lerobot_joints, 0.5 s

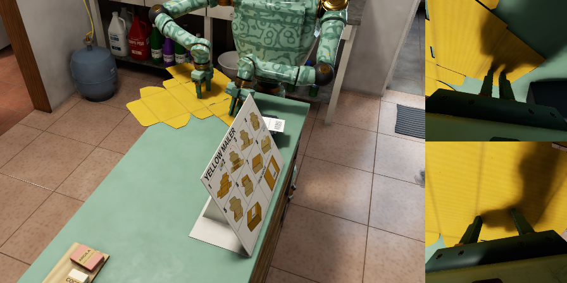R joints 72 56 -90 124 95 -92 16, 365 -215 16, 1 6 -100, -99 15 0, 64. L joints 63 10 -80 96 68 -103 97, 470 -36 18, 38 -12 -92, 28 96 -1, 14. Torso joints 344. Base. Camera 1687 354 950, -71 -28 -65, -38 93 1
{"right_j1.pos": 71.8, "right_j2.pos": 56.0, "right_j3.pos": -90.2, "right_j4.pos": 124.1, "right_j5.pos": 94.9, "right_j6.pos": -92.1, "right_j7.pos": 16.2, "right_grip.pos": 58, "left_j1.pos": 63.1, "left_j2.pos": 10.4, "left_j3.pos": -80.5, "left_j4.pos": 96.3, "left_j5.pos": 68.5, "left_j6.pos": -102.9, "left_j7.pos": 96.9, "left_grip.pos": 13, "t1.pos": 344.4, "forward.pos": 0.0, "left.pos": 0.0, "turn_left.pos": 0.0}

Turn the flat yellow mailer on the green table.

{"right_j1.pos": 72.4, "right_j2.pos": 48.7, "right_j3.pos": -90.8, "right_j4.pos": 121.8, "right_j5.pos": 96.0, "right_j6.pos": -94.5, "right_j7.pos": 7.1, "right_grip.pos": 58, "left_j1.pos": 60.9, "left_j2.pos": 17.0, "left_j3.pos": -80.8, "left_j4.pos": 108.0, "left_j5.pos": 76.5, "left_j6.pos": -116.8, "left_j7.pos": 120.5, "left_grip.pos": 13, "t1.pos": 344.1, "forward.pos": 0.1, "left.pos": -0.1, "turn_left.pos": 0.0}
